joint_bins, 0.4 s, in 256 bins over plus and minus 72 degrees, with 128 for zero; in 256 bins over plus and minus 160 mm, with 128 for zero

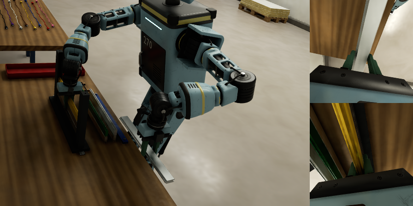R joints 90 1 -111 62 -90 66 -28, 498 2 98, -1 -1 -100, 100 0 -1, 14. L joints 107 90 -112 106 86 -74 -72, 339 529 206, 0 0 -100, -100 -2 0, 38. Torso joints 503. Base. Camera 889 1297 946, -49 -72 -49, -87 46 20

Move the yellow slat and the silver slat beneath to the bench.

132 130 130 134 129 131 130 0 128 128 128 128 128 128 128 0 128 128 128 128
